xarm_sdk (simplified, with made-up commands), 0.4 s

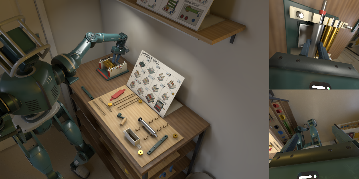R 281 -266 1114, -1 0 -100, -26 -97 0, 110. L -42 720 889, -11 -40 -91, -25 -88 41, 27. Base. Camera 990 -342 1854, -47 60 -65, 79 61 0
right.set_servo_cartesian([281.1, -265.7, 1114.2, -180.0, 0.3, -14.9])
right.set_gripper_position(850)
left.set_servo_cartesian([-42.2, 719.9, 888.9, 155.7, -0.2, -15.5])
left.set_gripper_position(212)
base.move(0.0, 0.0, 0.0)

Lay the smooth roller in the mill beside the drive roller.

right.set_servo_cartesian([281.2, -265.8, 1114.2, -180.0, 0.3, -14.9])
left.set_servo_cartesian([-41.7, 720.2, 889.9, 155.7, -0.2, -16.0])
left.set_gripper_position(328)
base.move(0.2, 0.0, 0.0)
